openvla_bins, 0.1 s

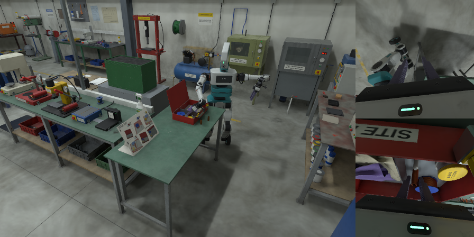R 128 -59 2445, -56 47 69, -55 42 -73, 30. L 906 -247 2561, -29 80 53, -20 49 -85, 50. Base. Camera 1219, 0 -87 -50

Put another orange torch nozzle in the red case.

128 121 123 128 128 128 72 128 128 128 128 128 128 99 128 128 128
